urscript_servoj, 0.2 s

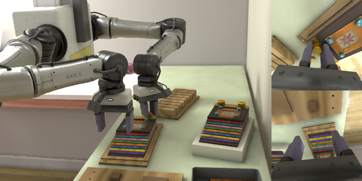R joints 64 86 -68 137 86 -89 -40, 327 -374 145, 0 0 -100, -100 0 0, 70. L joints 86 4 -102 108 83 -80 -125, 361 -86 74, 0 0 -100, -77 -64 0, 24. Torso joints 381. Base. Camera 610 -1207 524, -24 92 -30, 97 23 -6
servoj([1.1207, 1.4957, -1.1791, 2.3845, 1.5087, -1.5533, -0.6898]) # right
rq_move(64) # right
servoj([1.5095, 0.0707, -1.7783, 1.8889, 1.4450, -1.3919, -2.1790]) # left
rq_move(191) # left
set_torso([0.381])
set_base([0.000, 0.000, 0.0000])

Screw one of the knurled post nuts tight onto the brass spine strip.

servoj([1.1254, 1.4960, -1.1751, 2.3851, 1.5150, -1.5586, -0.6897]) # right
servoj([1.5417, 0.0642, -1.8052, 1.8905, 1.4661, -1.3583, -2.6750]) # left
rq_move(255) # left
set_torso([0.378])
